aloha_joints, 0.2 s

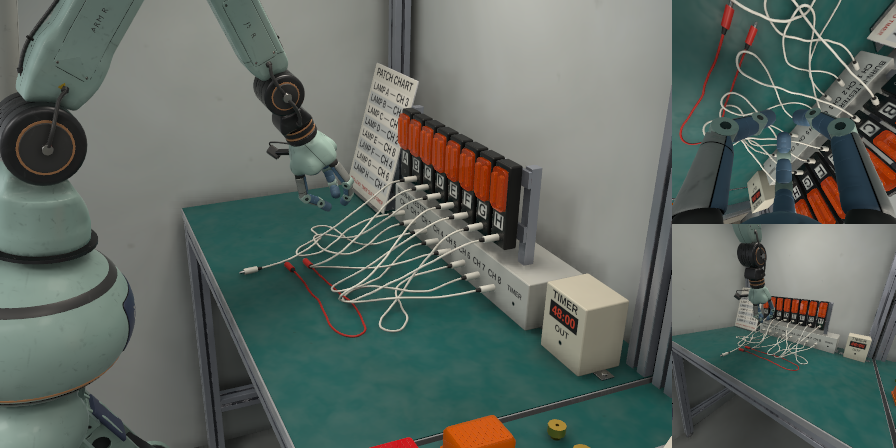R joints -11 21 125 10 0 -6, 474 98 166, 43 10 -90, 89 10 44, 24, tips 0 -20 147, 17 10 147, -17 10 147. Torso joints 280. Base. Camera 23 -1136 681, 32 86 -40, 94 -35 -2
[-0.185, 0.369, 2.189, 0.170, -0.002, -0.112, 0.17, 0.000, -0.020, 0.147, 0.017, 0.010, 0.147, -0.017, 0.010, 0.147, 0.280, 0.000, 0.000, 0.000]

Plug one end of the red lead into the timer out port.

[-0.205, 0.376, 2.168, -0.024, 0.089, 0.334, 0.17, 0.000, -0.020, 0.147, 0.017, 0.010, 0.147, -0.017, 0.010, 0.147, 0.280, 0.000, 0.000, 0.000]
